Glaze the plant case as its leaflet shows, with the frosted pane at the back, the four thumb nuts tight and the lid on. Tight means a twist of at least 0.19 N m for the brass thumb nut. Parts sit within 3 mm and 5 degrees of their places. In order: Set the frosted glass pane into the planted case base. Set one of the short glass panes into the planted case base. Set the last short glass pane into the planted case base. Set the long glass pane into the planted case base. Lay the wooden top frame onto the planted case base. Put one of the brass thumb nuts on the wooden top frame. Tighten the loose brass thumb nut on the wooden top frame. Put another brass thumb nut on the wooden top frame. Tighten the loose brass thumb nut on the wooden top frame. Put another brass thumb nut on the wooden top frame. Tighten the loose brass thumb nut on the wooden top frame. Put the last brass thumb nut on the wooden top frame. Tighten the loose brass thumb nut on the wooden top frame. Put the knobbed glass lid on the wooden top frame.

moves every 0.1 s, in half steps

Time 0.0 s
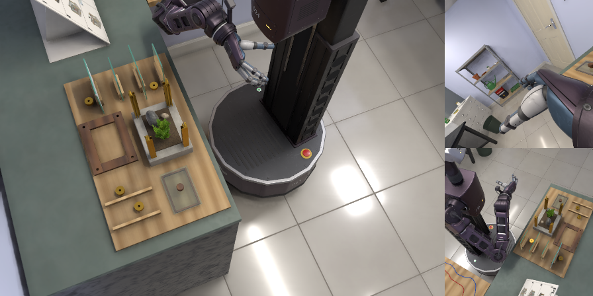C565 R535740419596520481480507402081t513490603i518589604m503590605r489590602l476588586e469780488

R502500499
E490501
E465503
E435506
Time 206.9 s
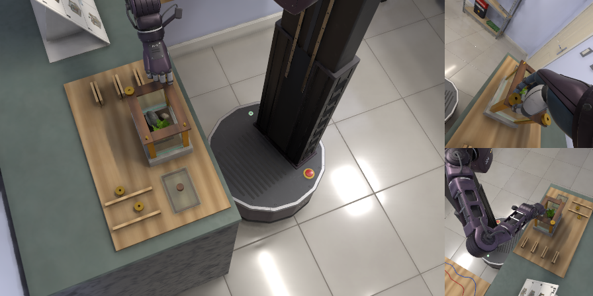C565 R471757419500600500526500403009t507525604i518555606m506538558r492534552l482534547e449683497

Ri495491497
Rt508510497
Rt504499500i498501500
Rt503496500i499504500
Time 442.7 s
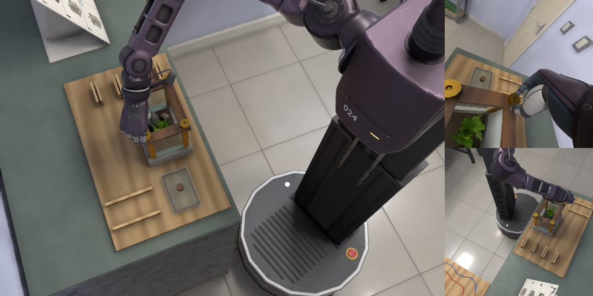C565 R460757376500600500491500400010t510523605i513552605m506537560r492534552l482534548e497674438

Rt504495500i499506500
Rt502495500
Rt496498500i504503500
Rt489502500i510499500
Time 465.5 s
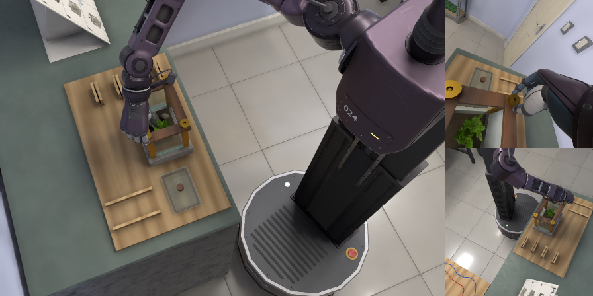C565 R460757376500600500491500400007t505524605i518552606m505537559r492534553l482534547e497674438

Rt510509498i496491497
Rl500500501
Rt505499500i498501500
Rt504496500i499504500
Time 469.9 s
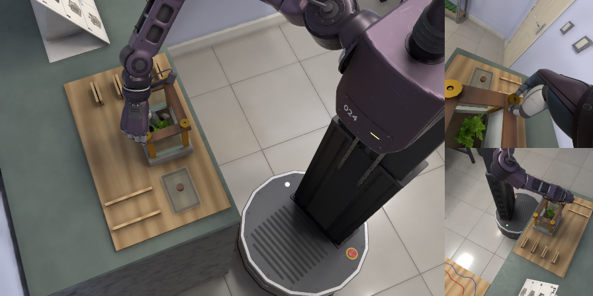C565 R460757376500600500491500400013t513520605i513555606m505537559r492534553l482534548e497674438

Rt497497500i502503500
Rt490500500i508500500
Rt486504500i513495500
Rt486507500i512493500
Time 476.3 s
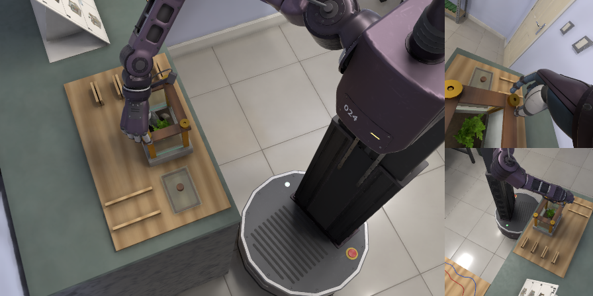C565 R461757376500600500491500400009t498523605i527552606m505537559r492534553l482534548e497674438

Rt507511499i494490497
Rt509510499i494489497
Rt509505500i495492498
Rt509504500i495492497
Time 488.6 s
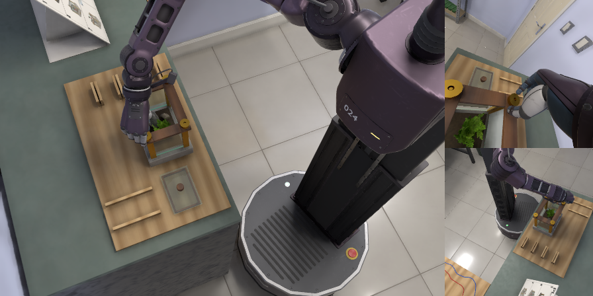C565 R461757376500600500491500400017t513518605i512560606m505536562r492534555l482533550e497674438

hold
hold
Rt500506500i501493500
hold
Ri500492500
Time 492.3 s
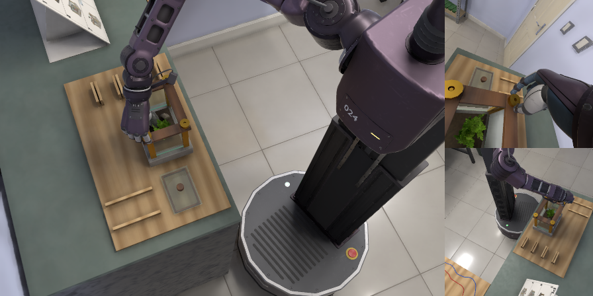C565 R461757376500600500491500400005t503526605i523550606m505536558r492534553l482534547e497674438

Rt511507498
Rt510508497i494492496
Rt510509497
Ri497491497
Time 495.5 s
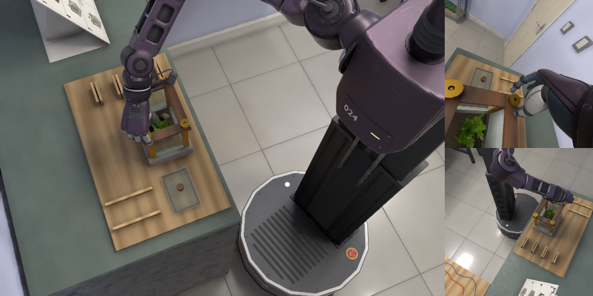C565 R461757376500600500491500400010t498522605i527553606m505536559r492534554l482534547e497674438

Rt506511499i495490498
Rt509511499i494489497
Rt509505500i495492498
Rt509505499
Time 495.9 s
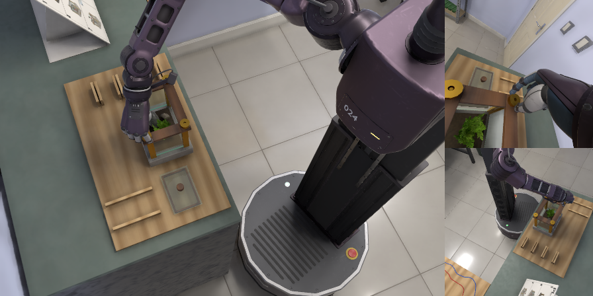C565 R461757376500600500491500400002t502528605i525548606m505536559r492534554l482534547e497674438

Rt509505499i494494497
Rt509505498i493494496
Rt510506498
Rt511507498i494493497
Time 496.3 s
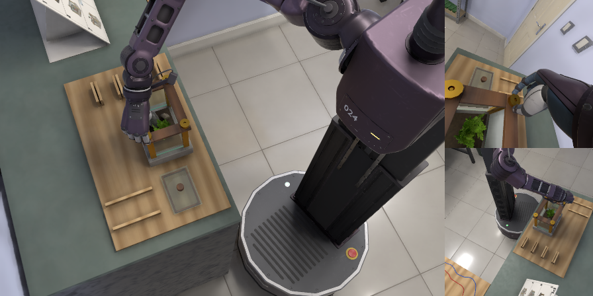C565 R461758376500600500491500400007t505524604i520552605m505536559r492534554l482534547e497674438

Rt511508497i495492497
Rt510509497i495491497
Rt508510497
Rt504499500i498502500
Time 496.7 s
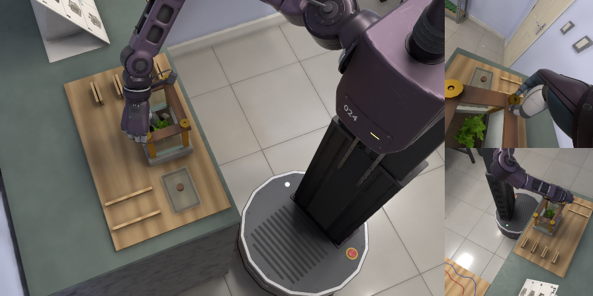C565 R461758376500600500491500400011t512521604i513553605m505536559r492534554l482534547e497674438

Rt502496500i499505500
Rt501496500i500505500
Rt495497500i504503500
Rt489501500i510499500
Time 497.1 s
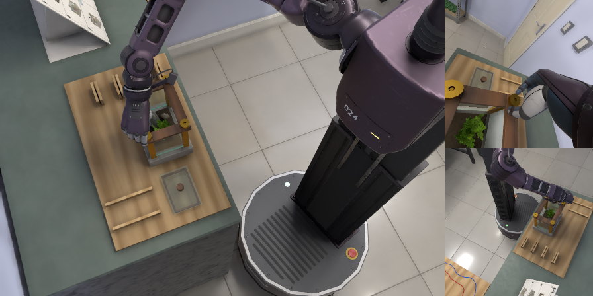C565 R461757376500600500491500400017t511517605i515558605m505536559r492534554l482534547e497674438

Rt485505500i514495500
Rt487507500i511493500
Rt495509500i504492500
Rt504510499i497490498
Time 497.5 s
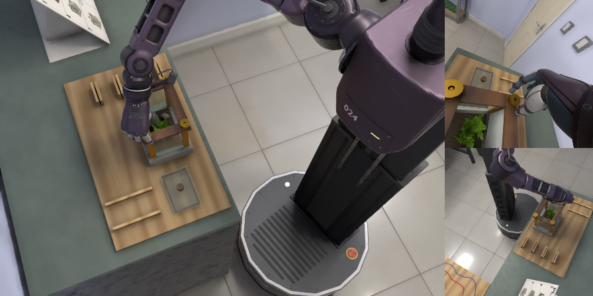C565 R461757376500600500491500400006t497525605i527550606m505536559r492534554l482534547e497674438

Rt509512499i494489497
Rt509506500i494492498
Rt509505500
Rt509505499i494493497
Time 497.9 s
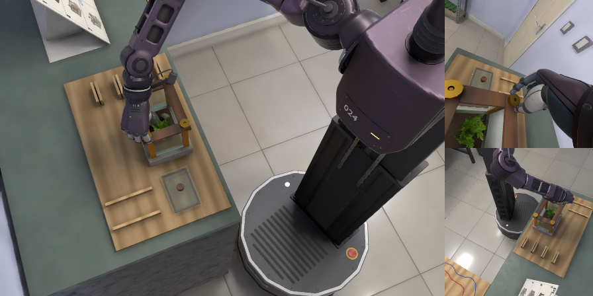C565 R461757376500600500491500400003t501527605i524549606m505536559r492534554l482534547e497674438

Rt510505499
Rt511506498i494493496
Rt511507498i494493497
R502498499t511508498i493492497
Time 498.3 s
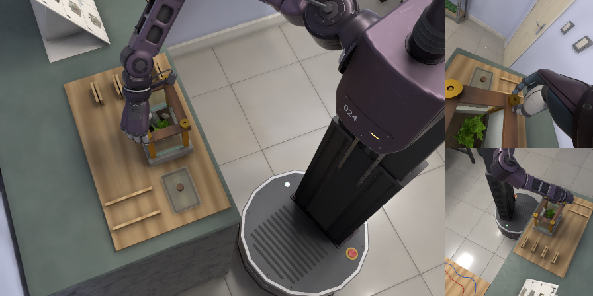C565 R461758376500600500491500400008t506524605i519553606m505536559r492534554l482534547e497674438

Rt511509497
Ri497490497
Rt505499500i498501500
Rt503496500i498503500
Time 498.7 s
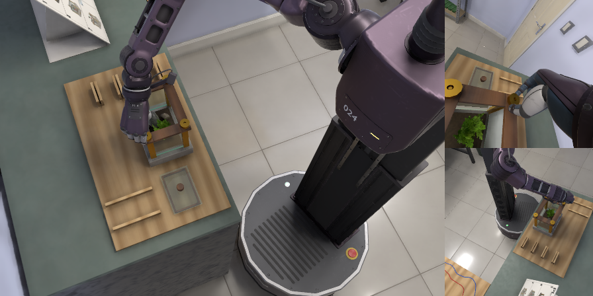C565 R460758376500600500491500400011t512522605i513554606m505536559r492534554l482534547e497674438

Rt502495500i499505500
Rt499496500i502503500
Rt491499500i508501500
Rt486504500i513496500
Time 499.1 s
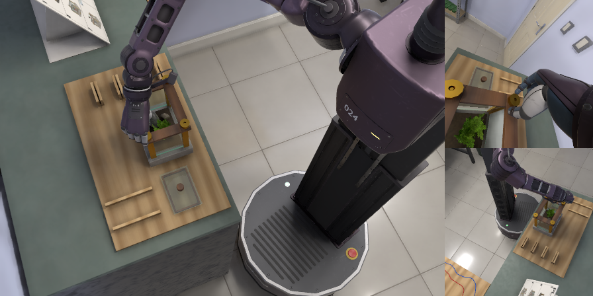C565 R461757376500600500491500400017t508517605i518558606m505536559r492534554l482534547e497674438

Rt486507500i513494500
Rt492508500i507493500
Rt500509500i500491499
Rt507511499i495489497
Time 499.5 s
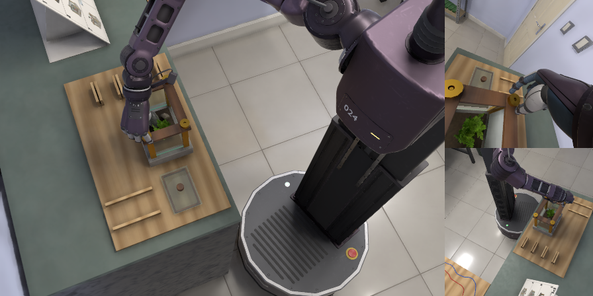C565 R461757376500600500491500400004t499527605i527550606m505536559r492534554l482534547e497674438

Rt509511499i493489497
Rt508505499i494492497
Rt509504499i494493497
Rt509504499i494493497
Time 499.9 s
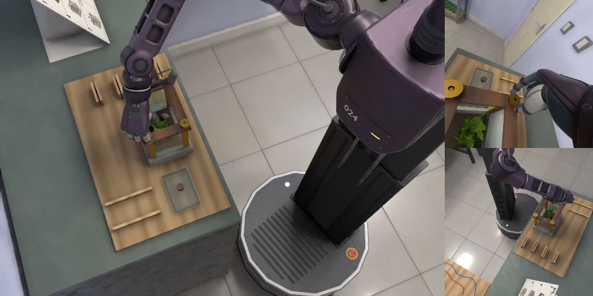C565 R461757376500600500491500400003t502527605i524550606m505536559r492534554l482534547e497674438

Rt510505499i494493497
Rt510506498i494492497
Rt510507497i494492496
Rt509509497i494491496
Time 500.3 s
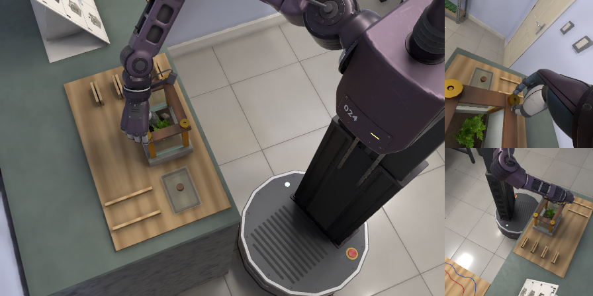C565 R461758376500600500491500400009t509523604i517553606m505536559r492534554l482534547e497674438

Rt508509497
Ri498490497
Rt502498500i499502500
Rt501495500i499505500
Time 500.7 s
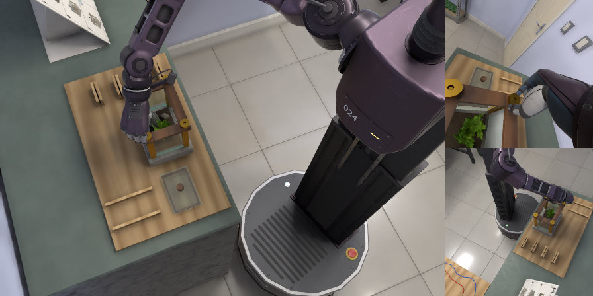C565 R461758376500600500491500400012t513521604i513555605m505536559r492534554l482534547e497674438

Rt499495500i500505500
Rt494497500i505503500
Rt488502500i512498500
Rt485506500i514494500
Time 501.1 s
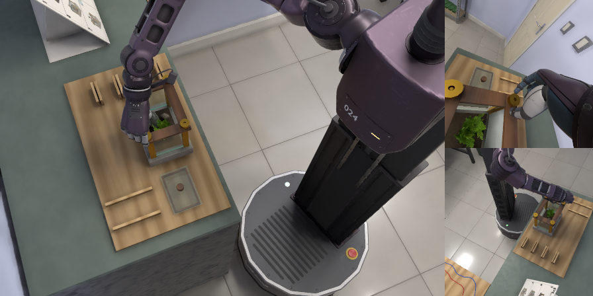C565 R461757376500600500491500400017t508518605i518558605m505536559r492534554l482534547e497674438

Rt489508500i510492500
Rt497509500i503492500
Rt505510499i496490498
Rt509511499i493489497
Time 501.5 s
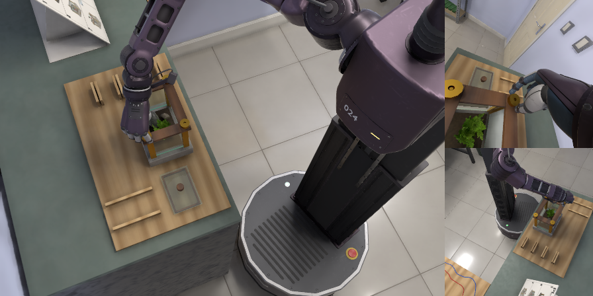C565 R461757376500600500491500400002t500528605i527549605m505536559r492534554l482534547e497674438

Rt509505500i494492498
Rt508504500
Rt509504499i495493497
Rt509505499i494493497
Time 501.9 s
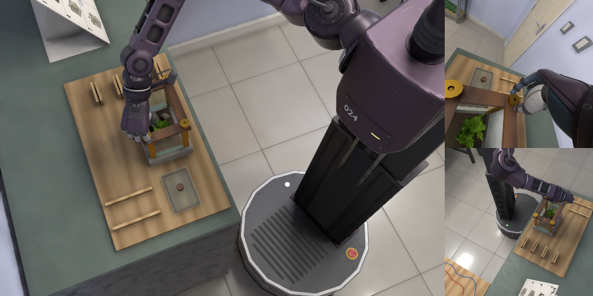C565 R461757376500600500491500400004t503527605i524550606m505536559r492534554l482534547e497674438

Rt510505498i494493496
Rt510506498i493493497
Rt510507497
Rt510509498i495491497
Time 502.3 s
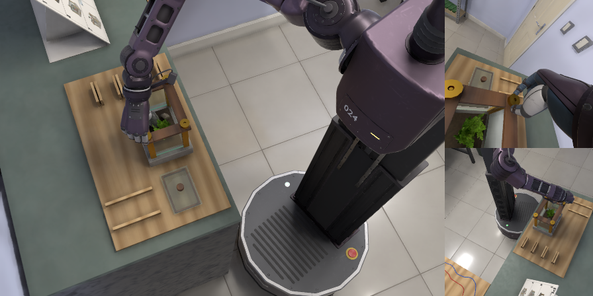C565 R461758376500600500491500400009t509523604i516553606m505536559r492534554l482534547e497674438

Rt508510497
Rt504499500i497502500
Rt502496500i498505500
Rt502495500i499505500
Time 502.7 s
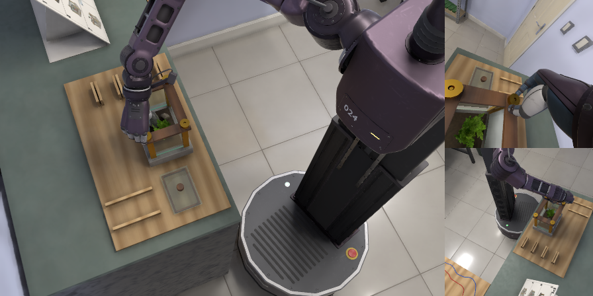C565 R461757376500600500491500400014t513520605i512556606m505536559r492534554l482534547e497674438

Rt497496500i503503500
Rt490500500i509500500
Rt486505500i514496500
Rt486508500i512494500
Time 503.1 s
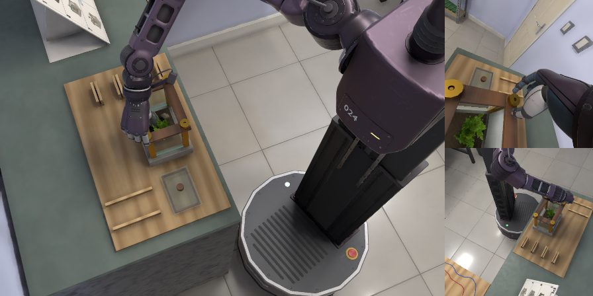C565 R461757376500600500491500400014t502520605i524556606m505536559r492534554l482534547e497674438

Rt494508500i506492499
Rt502509499i498490498
Rt508511499i494489497
Rt510507500
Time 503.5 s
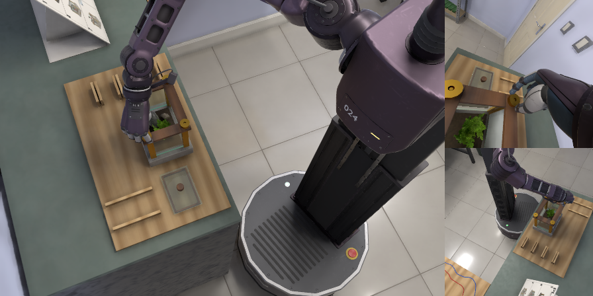C565 R461757376500600500491500400002t501528605i525549605m505536559r492534554l482534547e497674438

Ri495493498
Rt508505499
Rt509505498i494493497
Rt510505498i494493497
Rt511505498i493493496
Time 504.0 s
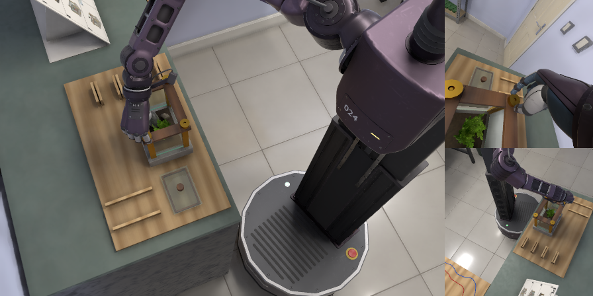C565 R461757376500600500491500400004t503526604i522550606m505536559r492534554l482534547e497674438

Rt511506498i493493497
Rt512507498i494492497
hold
Rt508498501i496501500
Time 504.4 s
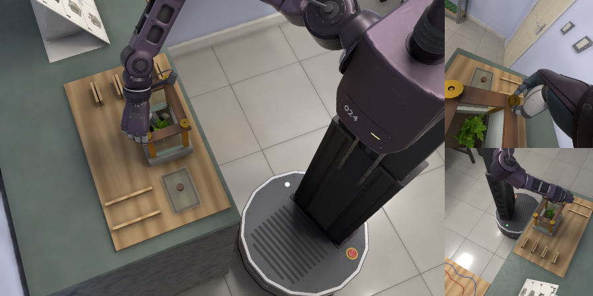C565 R461757376500600500491500400009t506523604i515553605m505536559r492534554l482534547e497674438

Rt507496500i497504500
Rt506495500i498505500
Rt501496500i501504500
Rt494498500i507501500
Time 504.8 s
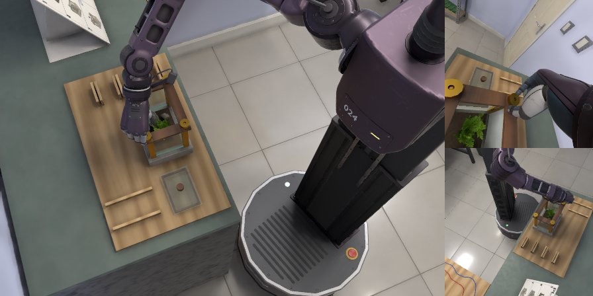C565 R461757377500600500491500400016t513518604i513558606m506536559r492534554l482534547e497674438

Rt487503500i512497500
Rt485507500i514493500
Rt490508500i508493500
Rt499509500i502492499
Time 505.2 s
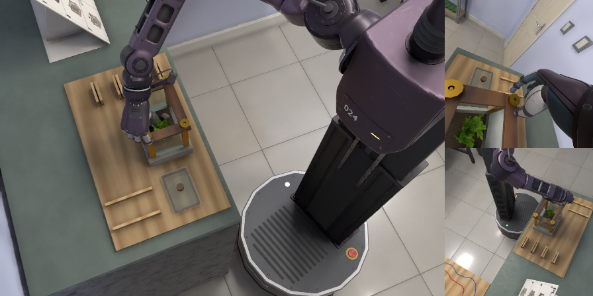C565 R461757376500600500491500400009t498523605i527553606m505536559r492534554l482534547e497674438

Rt506510500i495490498
Rt509511499i493489497
Rt509505500i494492498
hold
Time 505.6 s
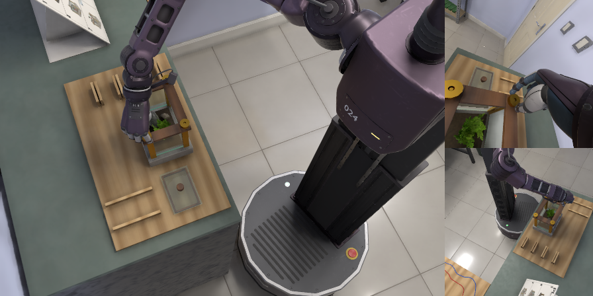C565 R461757376500600500491500400002t500528605i525549606m505536559r492534554l482534547e497674438

Rt509504499i494493497
Rt510505498
Rt511505498i493493496
Rt512505498i494493496
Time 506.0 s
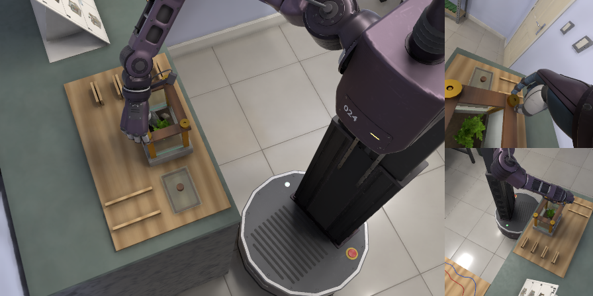C565 R460758376500600500491500400004t502527604i521551606m505536559r492534554l482534547e497675438

Rt512506499i494492497
Rt513506498i496492497
hold
Rt509504499i499493498
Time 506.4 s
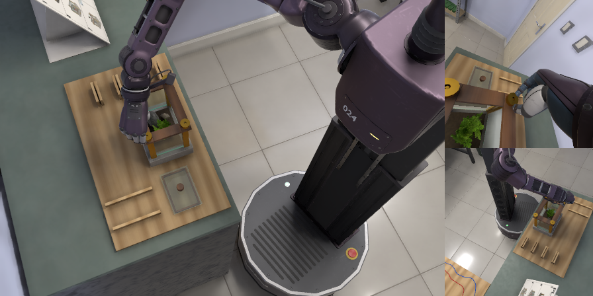C565 R460758376499600500491500400005t507527603i514552605m505536559r492534554l482534547e497675438

Rt507497501i499501500
Rt507491502i499507501
Rt507491501
hold
